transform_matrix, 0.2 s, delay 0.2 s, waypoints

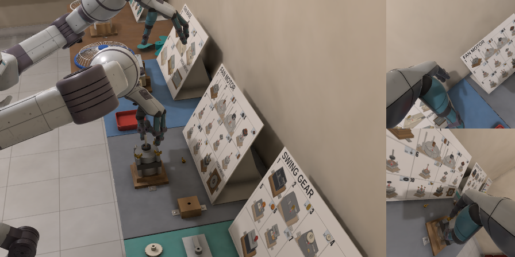R 652 69 121, -9 -19 -98, 77 -63 5, 21, tips 21 30 153, 22 88 155, 9 54 93. L 710 398 320, 0 0 -100, -100 0 0, 119, tips 22 14 152, 30 -130 154, 6 -130 154. Camera 737 -1275 1004, 3 84 -54, 100 -5 -2
right matrix: 0.631 0.771 -0.088 0.652 0.749 -0.634 -0.190 0.069 -0.202 0.054 -0.978 0.121; gripper: 0.021; thumb: 0.021 0.030 0.153; index: 0.022 0.088 0.155; middle: 0.009 0.054 0.093
left matrix: 0.000 -1.000 -0.001 0.710 -1.000 0.000 -0.001 0.398 0.001 0.001 -1.000 0.320; gripper: 0.119; thumb: 0.022 0.014 0.152; index: 0.030 -0.130 0.154; middle: 0.006 -0.130 0.154

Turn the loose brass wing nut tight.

right matrix: 0.632 0.770 -0.091 0.631 0.747 -0.636 -0.191 0.067 -0.205 0.053 -0.977 0.121; thumb: 0.021 0.031 0.153; index: 0.021 0.089 0.155
left matrix: 0.000 -1.000 0.000 0.709 -1.000 0.000 0.000 0.398 0.000 0.000 -1.000 0.321
